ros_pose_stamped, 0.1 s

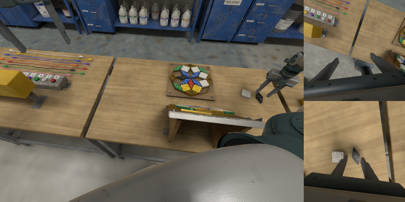R 344 -866 58, 0 1 -100, -78 -63 -1, 53. L 621 173 470, 0 0 -100, 0 -100 0, 128. Base. Head -20 57. Camera 121 -27 735, 51 -18 -84, -34 -94 0
right_pose: {position: {x: 0.3439, y: -0.8656, z: 0.0584}, orientation: {x: -0.903, y: 0.430, z: 0.002, w: 0.005}}
right_gripper: {position: 0.0531}
left_pose: {position: {x: 0.6209, y: 0.1731, z: 0.4698}, orientation: {x: -1.000, y: 0.000, z: 0.001, w: 0.001}}
left_gripper: {position: 0.1280}
base: {forward: 0.0000, left: 0.0000, turn_left: 0.000}
head: {pan: -0.349, tilt: 0.994}

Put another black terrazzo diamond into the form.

right_pose: {position: {x: 0.3405, y: -0.8724, z: 0.0512}, orientation: {x: -0.903, y: 0.430, z: 0.001, w: 0.001}}
left_pose: {position: {x: 0.6213, y: 0.1733, z: 0.4694}, orientation: {x: -1.000, y: 0.000, z: 0.001, w: 0.001}}
base: {forward: 0.0000, left: -0.0001, turn_left: 0.000}
head: {pan: -0.348, tilt: 0.993}
